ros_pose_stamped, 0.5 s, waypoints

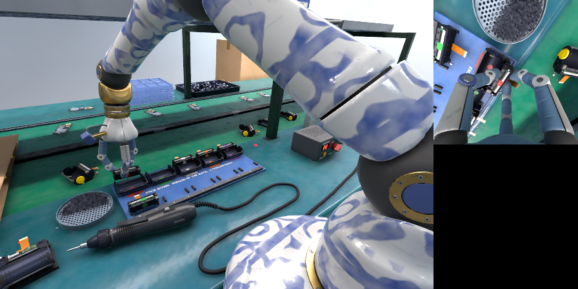R 609 142 54, -6 10 -99, 100 -4 -6, 17, tips 0 -19 147, 12 9 145, -12 9 145. Base. Camera 41 283 399, 69 -57 -44, -63 -78 3
pose: {position: {x: 0.6087, y: 0.1420, z: 0.0537}, orientation: {x: -0.720, y: -0.692, z: -0.015, w: 0.058}}
gripper: {position: 0.0172}
thumb: {thumb_x: 0.0000, thumb_y: -0.0195, thumb_z: 0.1469}
index: {index_x: 0.0119, index_y: 0.0092, index_z: 0.1451}
middle: {middle_x: -0.0120, middle_y: 0.0092, middle_z: 0.1448}
base: {forward: 0.0000, left: 0.0000, turn_left: 0.000}

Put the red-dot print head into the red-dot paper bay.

pose: {position: {x: 0.6080, y: 0.1399, z: 0.0499}, orientation: {x: -0.719, y: -0.693, z: -0.005, w: 0.050}}
gripper: {position: 0.0026}
thumb: {thumb_x: 0.0000, thumb_y: -0.0118, thumb_z: 0.1438}
index: {index_x: 0.0094, index_y: 0.0044, index_z: 0.1435}
middle: {middle_x: -0.0082, middle_y: 0.0044, middle_z: 0.1423}
base: {forward: 0.0001, left: 0.0000, turn_left: 0.000}
